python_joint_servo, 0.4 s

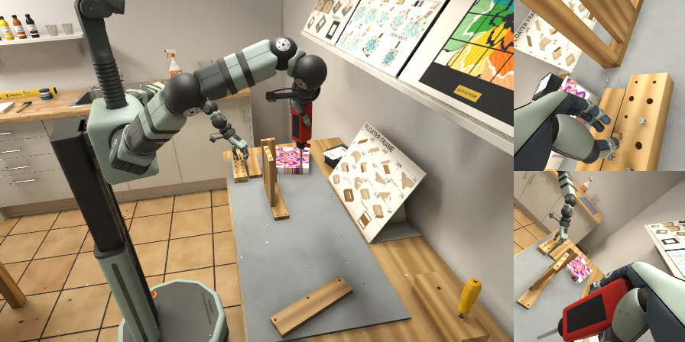R joints 147 37 27 52 58 -88 -129, 508 -351 473, 3 14 -99, 35 93 14, 25, tips -17 18 96, 18 50 103, 5 61 105, -12 61 102. L joints 81 60 77 105 34 8 -94, 493 210 76, -1 0 -100, -74 67 0, 18, tips 13 -24 104, 20 -55 106, 5 -54 105, -8 -34 56. Torso joints 834. Base. Camera 154 -1069 816, 26 81 -53, 94 -35 -7
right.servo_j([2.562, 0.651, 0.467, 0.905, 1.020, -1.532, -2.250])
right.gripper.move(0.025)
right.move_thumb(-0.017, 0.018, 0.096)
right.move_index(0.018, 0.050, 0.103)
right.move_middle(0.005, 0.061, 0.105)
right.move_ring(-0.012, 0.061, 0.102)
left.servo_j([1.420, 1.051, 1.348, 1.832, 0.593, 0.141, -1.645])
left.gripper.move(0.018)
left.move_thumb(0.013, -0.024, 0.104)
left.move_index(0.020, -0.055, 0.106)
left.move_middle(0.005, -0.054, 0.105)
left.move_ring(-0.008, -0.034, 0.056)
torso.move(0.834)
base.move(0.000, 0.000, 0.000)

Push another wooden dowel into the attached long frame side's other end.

right.servo_j([2.565, 0.651, 0.466, 0.907, 1.022, -1.531, -2.251])
right.gripper.move(0.010)
right.move_thumb(0.007, 0.064, 0.079)
right.move_index(0.017, 0.030, 0.092)
right.move_middle(0.004, 0.045, 0.099)
right.move_ring(-0.010, 0.052, 0.100)
left.servo_j([1.385, 1.030, 1.325, 1.790, 0.541, 0.134, -1.683])
left.gripper.move(0.016)
left.move_thumb(0.013, -0.026, 0.104)
left.move_index(0.020, -0.052, 0.106)
